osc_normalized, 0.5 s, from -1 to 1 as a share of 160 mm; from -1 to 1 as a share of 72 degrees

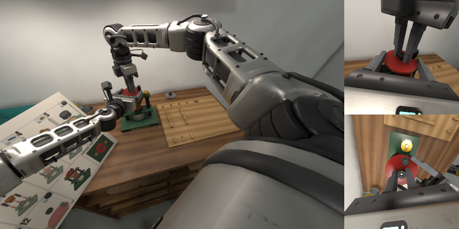R 567 -249 210, 0 0 -100, -100 5 0, 22. L 562 -243 198, 63 -76 -15, -77 -63 -5, 81. Base. Head -44 44. Camera 97 -57 502, 52 -50 -69, -70 -72 0

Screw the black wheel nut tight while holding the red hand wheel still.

[0.002, -0.003, 0.012, -0.003, 0.000, 0.002, 0.32, 0.002, 0.004, 0.050, -0.023, 0.028, 0.013, -0.10, 0.000, 0.000, 0.000, 0.000, 0.000]
